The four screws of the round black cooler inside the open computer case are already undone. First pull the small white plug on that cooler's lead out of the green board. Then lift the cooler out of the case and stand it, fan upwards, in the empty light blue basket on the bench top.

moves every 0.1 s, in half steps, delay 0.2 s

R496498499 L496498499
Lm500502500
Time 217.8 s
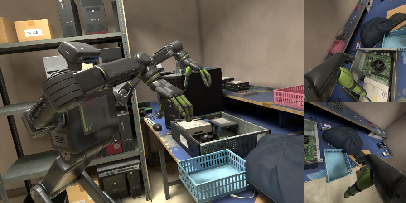C511 R510550429499600501585501447096t515488623i521606624m504606625r487607622l472604602e437511386 L549535515500600500415500553096t515512623i521394624m504394625r487393622l472396602e486506589

Li498500500m500519499r500511501l500502501
L498496499i496500500m500544485r500542494l502524507
Li495500500m501555462r502563467l506554496
Lm502540457r503550448l507560468
Li498500500m502517470l505538455
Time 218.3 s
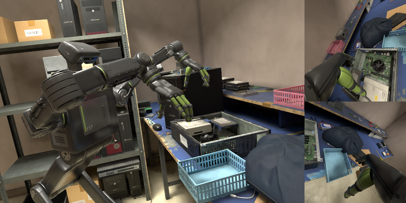C511 R510550429499600501585501447096t515488623i521606624m504606625r487607622l472604602e437511386 L549535515500600499415500553086t515512623i518395624m504429617r487424620l473412608e486506589

Ll501511465
Lm500501494l500500486
Lm500500495r500500498l500498495
R498494499 L496494499r500499496l501499497
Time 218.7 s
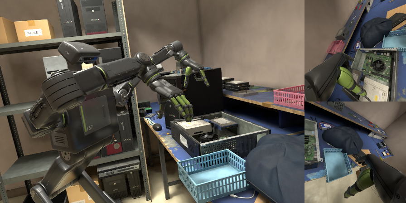C511 R510550429499600501585501447096t515488623i521606624m504606625r487607622l472604602e437511386 L549535515500600499415500553072t515512623i515395624m506457579r490461571l478462564e486506589

R498486499e501488502 L496486499r500499496e500490500
R498474499e502474501 L498472499r500500498l500500499e499476502
R496462499e502462501 L498460499r500500499e501464502
R496452499e502456501 L496452499e500458500
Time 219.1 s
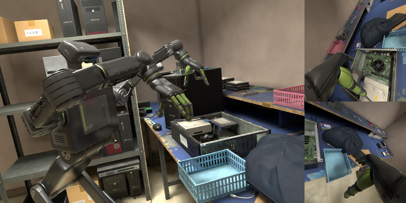C511 R510548429499600501585501447096t515488623i521606624m504606625r487607622l472604602e437510386 L549533515500600499415500553072t515512623i515394624m506457574r490460567l479461560e486505589

R496444499e499452502 L496446499e499454498
R498446499e501454504 L496446499e499454498
R498452499e501458502 L496452499e500458500
R496458499e502458501 L498456499e500460500
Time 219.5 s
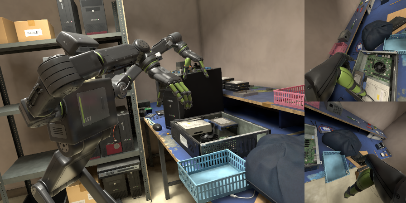C511 R510538429499600501585501447096t515488623i521606624m504606625r487607622l472604602e437501386 L549523515500600499415500553072t515512623i515394624m506457574r490460566l479461560e486496589

R496458499e500458500 L498458499e500460500
R498460499e502460501 L498460499e499462502
R498458499e502460501 L496458501e499462502
R496458499e502458501 L496456501e499460502
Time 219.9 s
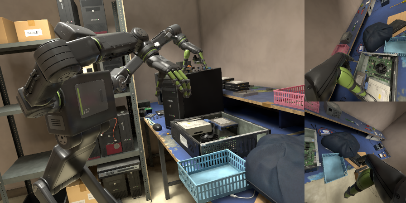C511 R510528429499600501585501447096t515488623i521606624m504606625r487607622l472604602e437491386 L549514515500600499415500553072t515512623i515394624m506457574r490460566l479461560e486487588

R496454499e502456501 L496454499e500458500
R496456499e502458501 L496456499e500458500
R496458499e502460501 L496456499e500460500
R496458499e501460502 L496456499e500460500
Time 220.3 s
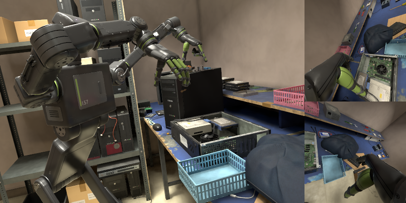C511 R510519429499600501585501447096t515488623i521606624m504606625r487607622l472604602e437482386 L549504515500600499415500553072t515512623i515394624m506457574r490460566l479461560e486478589

R498458501e501460502 L496458499e500462500
R498460501e501462502 L496460499e502462501
R496466499e502464499 L498466499e501466502
R496478499e502474499 L498476499e503474503
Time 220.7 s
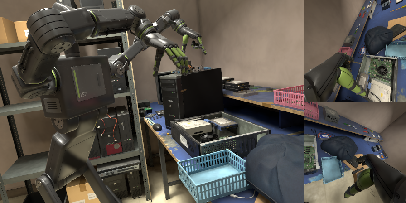C511 R511510429499600501585501447096t515488623i521606624m504606625r487607622l472604602e437473386 L549496515500600499415500553072t515512623i515394624m506457574r490460566l479461560e486469589

R496490499 L496490499
hold
hold
hold
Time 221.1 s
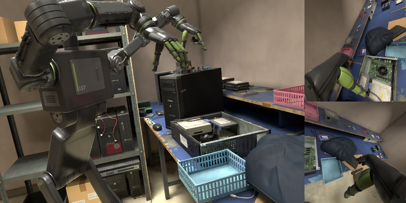C511 R511507429499600501585501447096t515488623i521606624m504606625r487607622l472604602e437468386 L549492515500600500415500553072t515512623i515394624m506457574r490460566l479461560e486463589

hold
R479498486 L491516487501508498500t500495501i500505501
R460498470 L487538473502516494500t500488501i500511501
R440496454 L479562463500522492500t500487501i500513501
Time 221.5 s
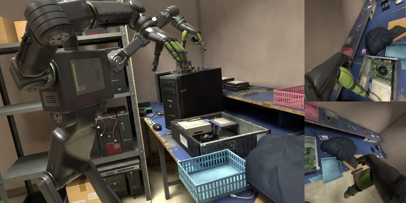C511 R510507429499600501585501447096t515488623i521606624m504606625r487607622l472604602e437468386 L549492515501600499415501553072t515512623i515395624m506457574r490460566l479461560e486463589

R429496447 L473576455499526489500t500487500i500514500
R436498453 L470584459499528487500t500488500i500513500
R453498466 L468586464498528485500t500487500i500513500
R475498485 L467590470496526484500t500487500i500513500
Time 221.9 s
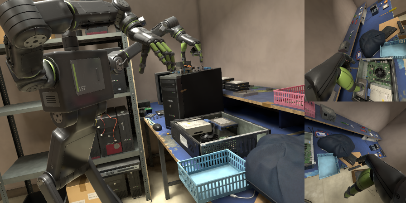C511 R498507419500600501585501447096t515488623i521606624m504606625r487607622l472604602e426469377 L545507506507600499426506567047t515496624i515412625m506457574r490460566l479461560e489469590

L465592476495524482500t500489500i500512500
L463592484493520479500t500491500i500511500
L460592487491518479500t500492500i500511500e487652523
L459590491489516478500t500491500i500504500e464680517
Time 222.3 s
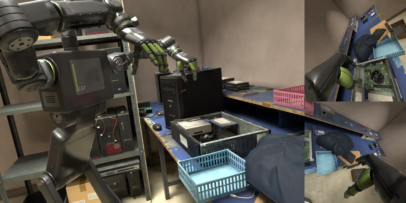C511 R493507417499600501585501447096t515488623i521606624m504606625r487607622l472604602e420470373 L539528500519598495442516580024t515481624i515428625m506457574r490460566l479461560e490483594

L461592498489512478500t500491500i500504500e434672513
R497498497 L466594501491504479500t501493498i501509498m500500499r500500499l500500499e422638505
L478594498492500483500t500497500i500503500m500499500r499500500l501500500e427606494
L499590481500496494500t501491498i501508498m500500499r500500499l500500499e472582474
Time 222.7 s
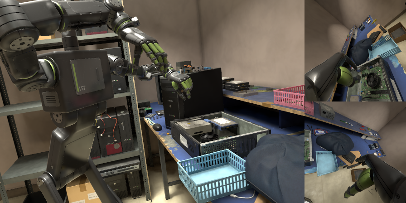C511 R493507417499600501585501447096t515488623i521606624m504606625r487607622l472604602e421470373 L531548498534593484454531583010t515471624i516436625m506457574r490460566l479461560e483518597

L521582462508492502500t499501501i499497501m500500501r500500501l500500501e515576444
L538564444514492510500e540586414
L543550433519494515500t499504501e556576395
L547540426521498520500e571554385
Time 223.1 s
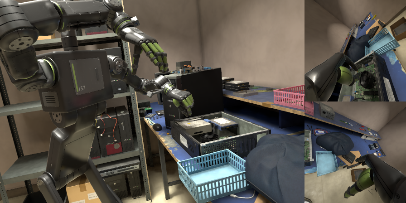C511 R493507417499600501585501447096t515488623i521606624m504606625r487607622l472604602e421470373 L533568493537592488451530582003t516466624i516441625m506457574r490460566l478461560e476539591

L550534425523500521500r500500499l500500499
L541524434520500518500
L528514450515500514500
L514506473
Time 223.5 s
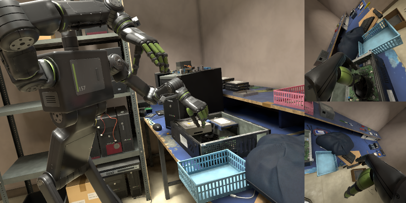C511 R494507416499600501585501447096t515488623i521606624m504606625r487607622l472604602e421470373 L544577478522597504447509584007t515469624i515438625m506456575r490460566l478461560e490552567

hold
L498496501500500500500
L499496502
hold
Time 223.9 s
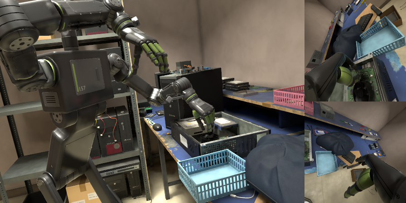C511 R493507416499600501585501447096t515488623i521606624m504606625r487607622l472604602e421470373 L547579473517598509447502585007t515469624i515438625m506456575r490460566l478461559e495552556

hold
hold
R496498501
R494496500 L496496501
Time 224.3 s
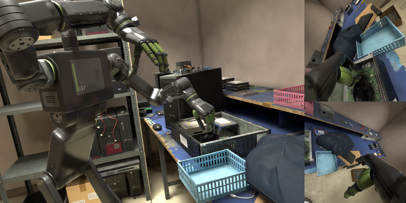C511 R494507416499600501585501447096t515488623i521606624m504606625r487607622l472604602e421470373 L547579473517598509447502585007t515469624i515438625m506456575r490460566l478461559e496552556

hold
hold
hold
L498520501
L499544502
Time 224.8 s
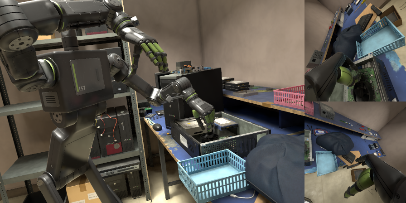C511 R493507416499600501585501447096t515488623i521606624m504606625r487607622l472604602e420470373 L547579473517598509447502585007t515469624i515438625m506456575r490460566l478461559e496552556

L499560502
L499564502
L498564501
L496558501
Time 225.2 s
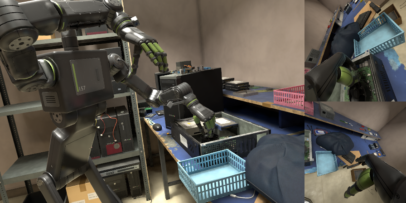C511 R493507416499600501585501447096t515488623i521606624m504606625r487607622l472604602e420470373 L547587473517598509447502585007t515469624i515438625m506456575r490460566l478461559e493554556

L498544501
L498534499
L498526499
L498522501
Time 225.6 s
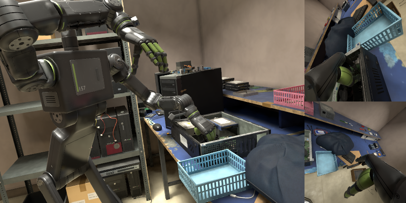C511 R493507416499600501585501447096t515488623i521606624m504606625r487607622l472604602e420470373 L547600474517598509447502585007t515469624i515438625m506456575r490460566l478461559e489557556

L498516501
L498514501
L498508501500498500500i500499500
hold
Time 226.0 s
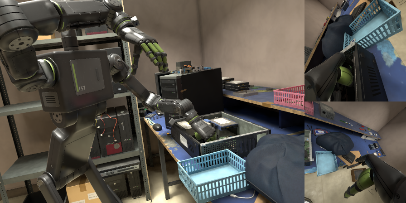C511 R493507416499600501585501447096t515488623i521606624m504606625r487607622l472604602e420470373 L547605473517598509447502585007t515469624i515438625m506456575r490460566l478461559e488559555

hold
L498496499
Lt500495500i500505500
hold
Lt500495500i500505500
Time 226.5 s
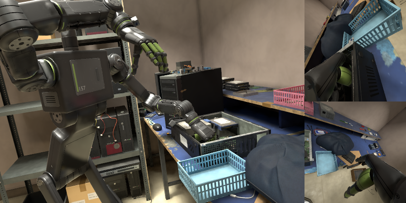C511 R493507416499600501585501447096t515488623i521606624m504606625r487607622l472604602e420470373 L547606473517598509446502584007t515469624i515437625m506456575r490460566l478461559e487559555

Lt500495500i501506500
Li501506500
Lt500501500i501507500
Li501508498
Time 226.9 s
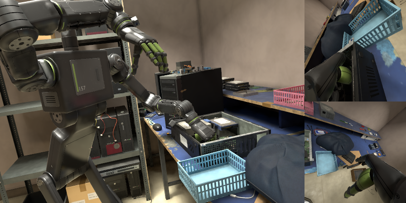C511 R493507416499600501585501447096t515488623i521606624m504606625r487607622l472604602e420470373 L547606473517598509446502584000t515464625i516442626m506456575r490460566l478461559e487559555

L498496501i501509498
L498492501t501496499i501506498
L498488501t501490497i502511496m500500498r500500499l501500499
L499486502t502484495i503516494m500500497r500500497l501500497
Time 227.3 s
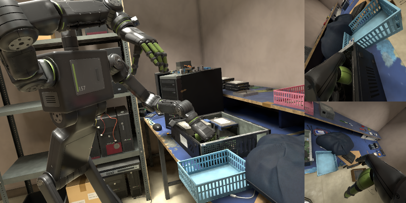C511 R493507416499600501585501447096t515488623i521606624m504606625r487607622l472604602e420470373 L547606473517598509446502584000t515465625i516445627m506456575r490460566l478461559e487559555

L499484504t502483494i503517493m500500497
L498484501t502480494i503516494m500500497r500500497l501500497
L495490496494500507500t501487497i501507498m500500497r500500497
L491496495490500514500t501487497i501508497m500500497l500499498
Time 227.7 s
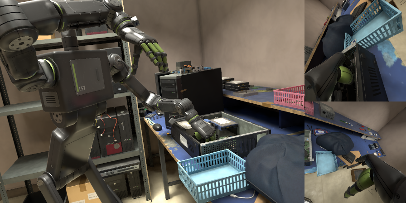C511 R493507416499600501585501447096t515488623i521606624m504606625r487607622l472604602e420470373 L547604474517598509446502584000t515463624i518453624m506456571r490460563l479461557e488559556

L491504495489500516500t502486496i502511496m500500497r500500497l500500498
L493508496492500514500t502484495i502513495m500500497l500499498
L494510498i503514494m500500497r500499497l500499498
L496508499m500500497l500499498
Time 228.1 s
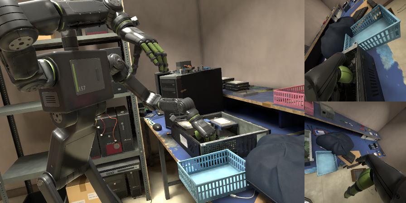C511 R493507416499600501585501447096t515488623i521606624m504606625r487607622l472604602e420470373 L545604472508600502446502584000t514460625i517451625m506456568r490460560l479460554e488558556

L496504499t502483494i503515493m500500497
Lm500499498r500499499l500499499
Lt502488496i502511495
Lt502492498i502508497r499498499
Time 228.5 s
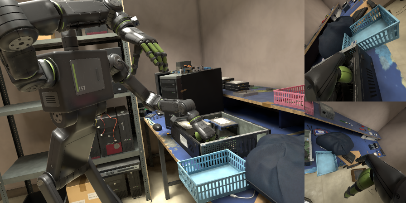C511 R493507416499600501585501447096t515488623i521606624m504606625r487607622l472604602e420470373 L545606472506600502446502584000t514460625i517451625m506456564r490459557l479459552e488558556

Lm500500501
Li501508497r500499501l500500501
Lt501498499i500502499m500501504r500500503
Lt501505499i499493500m500501507r500501503l501502505
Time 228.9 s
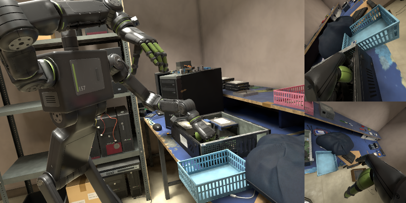C511 R493507416499600501585501447096t515488623i521606624m504606625r487607622l472604602e420470373 L545606472506600502446502584000t514459625i518450625m506455564r490458556l478458551e488558556

Lt501510500i498488501m500501509r500501505l501502507
Lt501510500i498488500m500500506
Lt500506500m500500502l500501504
Li499498500m500500501r500500502
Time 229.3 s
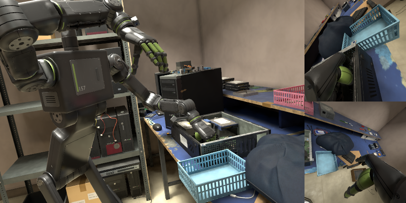C511 R493507416499600501585501447096t515488623i521606624m504606625r487607622l472604602e420470373 L545606472506600502446502584002t515466624i516441626m506457572r490459562l479461557e488558556

Lr500500502
L498496501r500500502
L498486501
L498470499r500501501
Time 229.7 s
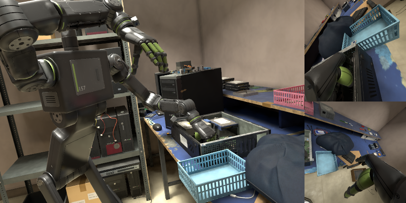C511 R493507416499600501585501447096t515488623i521606624m504606625r487607622l472604602e420470373 L545606472506600502446502584007t515469624i515437626m506457574r490459564l478461560e488558556

L500452500r500501501
L500440500
L500428500
L500428506498494499500
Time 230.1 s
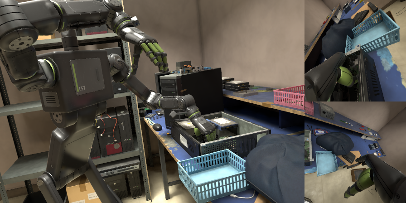C511 R493507416499600501585501447096t515488623i521606624m504606625r487607622l472604602e420470373 L545599472506600502446502584007t515469624i515437626m506457574r490460566l479461560e490557556

L506448516496482499500
L512474526496472499500
L513490528496468499500
L515494529496468499500
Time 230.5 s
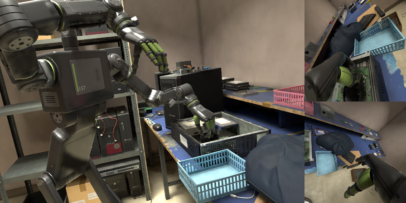C511 R493507416499600501585501447096t515488623i521606624m504606625r487607622l472604602e420470373 L546586475506600500438504579007t515469624i515437626m506457574r490460566l479461560e492554558

L512496530496468499500
L512496530497466497500
L513496528497466497500
L513498528497468497500
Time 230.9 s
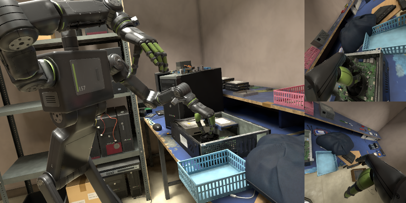C511 R493507416499600501585501447096t515488623i521606624m504606625r487607622l472604602e420470373 L550585481507600498421507561007t515469624i515437626m506457574r490460566l479461560e489556561

L515496529497468497500
L511496528496470499500
L511496522496476499500
L506498514499482498500
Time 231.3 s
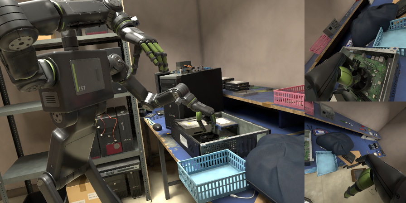C511 R493507416499600501585501447096t515488623i521606624m504606625r487607622l472604602e420470373 L553585488509600497409510539007t515469624i515437626m506457574r490460566l479461560e485558561

L502498507
L498498501500498500500
hold
hold
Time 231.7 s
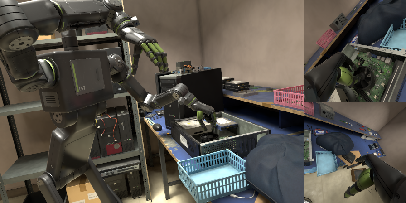C511 R493507416499600501585501447096t515488623i521606624m504606625r487607622l472604602e420470373 L555585490510599497405511529007t515469624i515437626m506457574r490460566l479461560e483560560

Li500499500
Lt500506502i500491502m499500507r500501502
Lt500520503i499479502m498492528r499501519l501503507
Lt500533501i501467500m497465546r498487543l500496530
Lt500535497i505468497m496441541r497447551l496469547
Li506479496m500448521r498433533l492438534
Lm501473503l493441510
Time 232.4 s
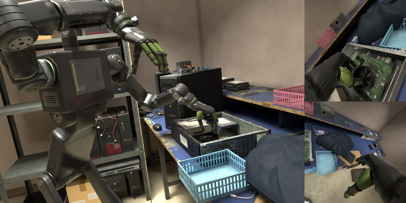C511 R493507416499600501585501447096t515488623i521606624m504606625r487607622l472604602e420470373 L555585490510599497405511529042t515488627i515415628m504448605r489461588l480464572e483560560

Li502496499m501489499r501482499l497469496
Lr500494499l500490496
Ll501495497
hold
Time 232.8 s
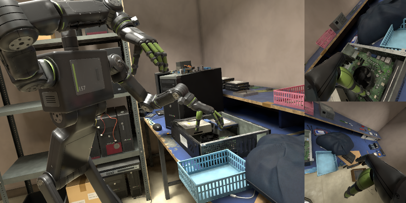C511 R493507416499600501585501447096t515488623i521606624m504606625r487607622l472604602e420470373 L555585490510599497405511529096t515511623i520397625m504397625r488396622l471401605e484560560

L498506499
L498522499
L498534499
L501534498
